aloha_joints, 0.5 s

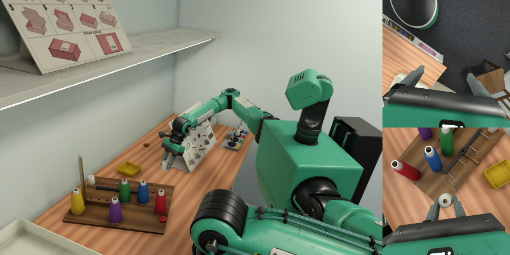R joints 95 79 -105 124 -97 56 6, 508 -339 133, 32 27 -91, 65 -76 0, 32. L joints 3 116 11 109 119 -94 22, 433 488 385, 0 0 -100, 0 100 0, 110. Torso joints 579. Base. Camera 515 779 881, -9 -90 -43, -99 6 8
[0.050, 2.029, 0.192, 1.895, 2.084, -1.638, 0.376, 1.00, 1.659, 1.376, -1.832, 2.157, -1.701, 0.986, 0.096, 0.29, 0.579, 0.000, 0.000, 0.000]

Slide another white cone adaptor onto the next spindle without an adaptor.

[0.047, 2.031, 0.193, 1.894, 2.084, -1.637, 0.375, 1.00, 1.652, 1.756, -1.788, 2.381, -1.647, 1.060, -0.087, 0.21, 0.578, 0.000, 0.000, 0.000]
